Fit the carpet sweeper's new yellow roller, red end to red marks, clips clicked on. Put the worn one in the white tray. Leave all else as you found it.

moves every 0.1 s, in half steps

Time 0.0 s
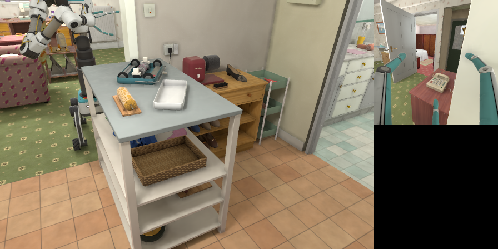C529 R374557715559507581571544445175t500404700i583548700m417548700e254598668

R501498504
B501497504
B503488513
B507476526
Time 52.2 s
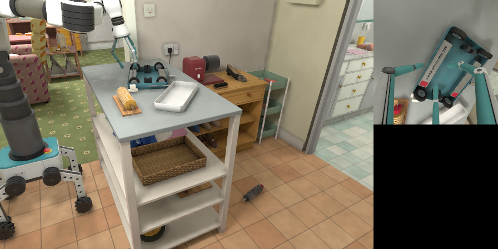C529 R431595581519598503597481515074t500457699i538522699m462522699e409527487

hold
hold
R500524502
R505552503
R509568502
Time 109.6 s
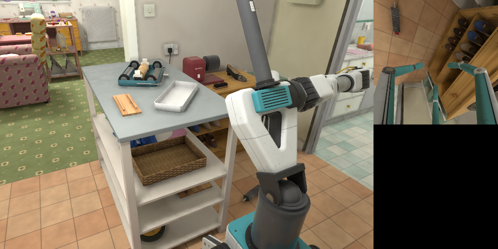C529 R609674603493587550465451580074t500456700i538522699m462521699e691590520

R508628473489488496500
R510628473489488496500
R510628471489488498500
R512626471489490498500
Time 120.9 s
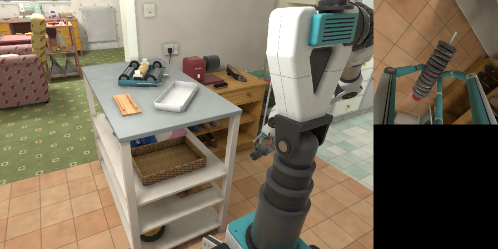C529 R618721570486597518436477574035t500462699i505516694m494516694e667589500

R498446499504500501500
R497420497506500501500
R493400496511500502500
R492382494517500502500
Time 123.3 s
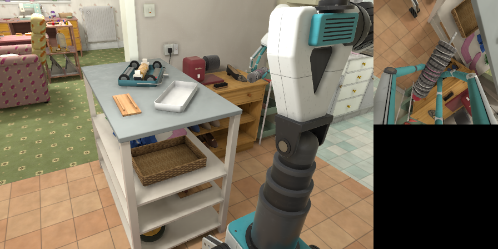C529 R591597565479597516424474560035t500462699i505516694m494516694e687548512

R406404468499480502500
R397416464501480504500
R392426459501480504500
R387438457501480504500e407504552
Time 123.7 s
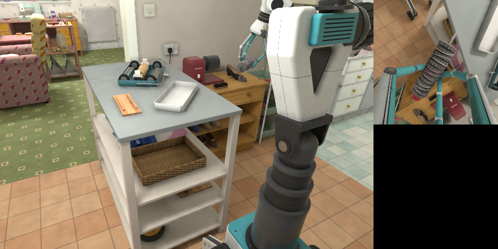C529 R573583559476596513418472550035t500462699i505516694m494516694e672551522

R382448454501480504500e405498551
R378456452503480503500e410482548
R378464451503480503500e409480542
R378472451503482503500
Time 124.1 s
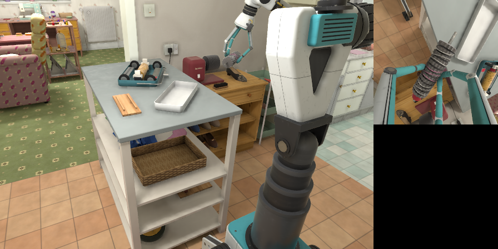C529 R552576552473596511413470540035t500462699i505516694m494516694e655549531

R377482449503482505500
R375492447503484505500
R375500447503486505500
R376508443503486503500
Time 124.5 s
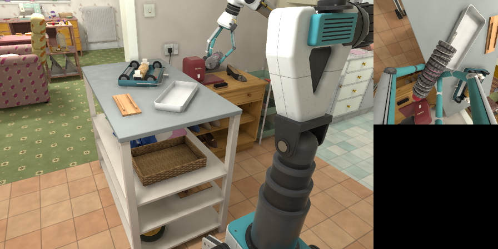C529 R531576543469595510411468531035t500462699i505516694m494516694e636549535

R378516442503488503500
R380524442501490504500
R382532443501492504500
R386538444
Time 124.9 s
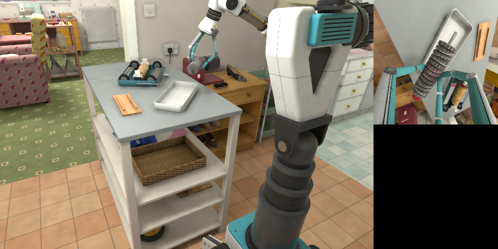C529 R510581534467594508409466525035t500462699i505516694m494516694e617552535

R393542445502496501500
R404542449
R415538454
R429534461
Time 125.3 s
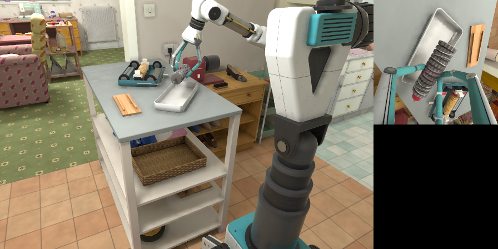C529 R494588526467594509409466524035t500462699i505516694m494516694e602555532

R443528468
R464516478
R483506488
hold
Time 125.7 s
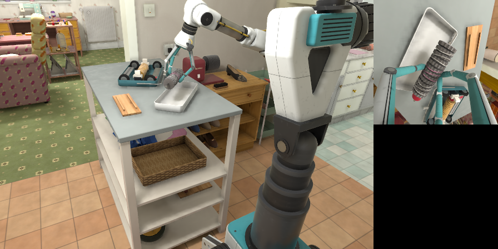C529 R487591523467594509409466524035t500462699i505516694m494516694e596557529

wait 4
R499498496
hold
hold
R501526494
R503552493502500500500e514522497
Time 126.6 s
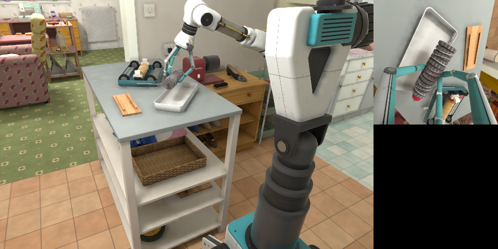C529 R487592522467594509409465524035t500462699i505516694m494516694e596558529

R504568493
R503560495
R501550496
R500540498
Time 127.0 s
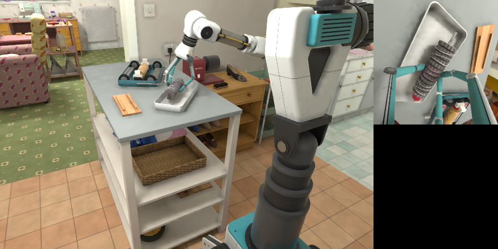C529 R488603522467594509409466524035t500462699i505516694m494516694e598563528

R500530498
R500524498t500527494i486486493m514486493
R500514498t500509498i496494498m504494498
Rt500499500i501500500m499500500
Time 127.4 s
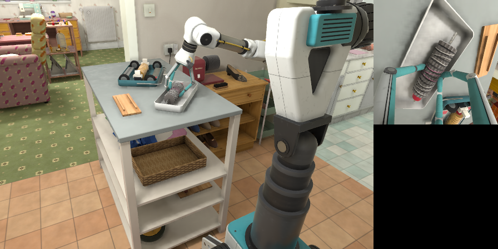C529 R488609522467594509409466524036t500462699i505517694m494517694e599565527

Rt500499500
Rt500499500i502500500m498500500
Rt500499500i502501500m498501500
Rt500495500i509502502m491502502
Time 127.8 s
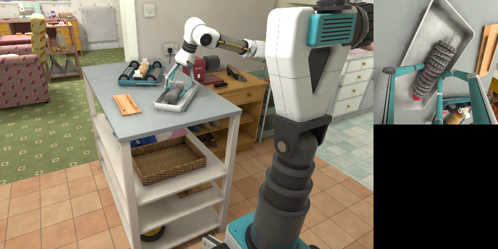C529 R488609522467594509409465524040t500459699i507518694m493518694e599565527

Rt500489500i525506504m475506504
Ri525504504m476505504
Rt500497500i518502502m483502502
Rt500503500i508500501m493500501
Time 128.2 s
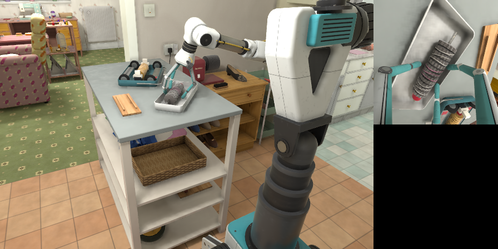C529 R488609522467594509409466524075t500449699i533522699m467522699e599565527

Rt500505501m496499501
Rt500505501
Rt500504500
Rt500503500
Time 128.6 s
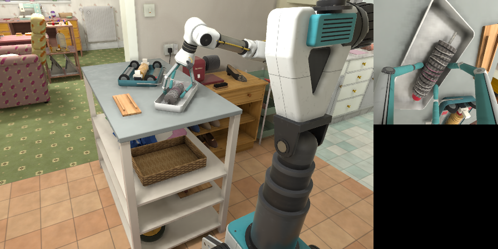C529 R488609522467594509409466524073t500456700i536522699m463522700e599565527

hold
hold
R507476494
R515452492
R522418489505500503500i501500500
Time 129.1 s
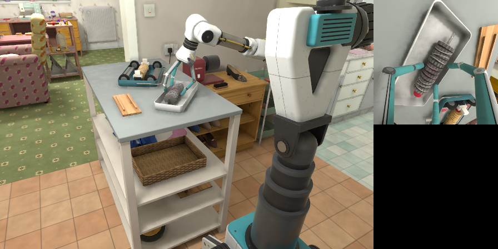C529 R489604521467594510409465524073t500457700i536522699m463522700e599564528

R524396486510502506500
R517378486517502512500
R511372485522502515500
R507374484525502519500
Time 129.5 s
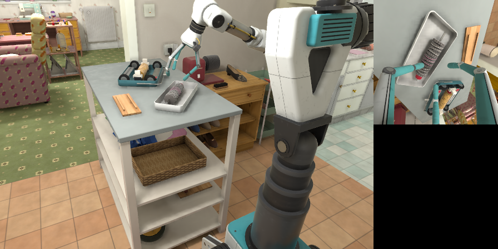C529 R492584520460590519412456521073t500457700i537522699m463522700e600558531

R505386486523504519500e501454514
R504424489516502515500
R503460493
hold
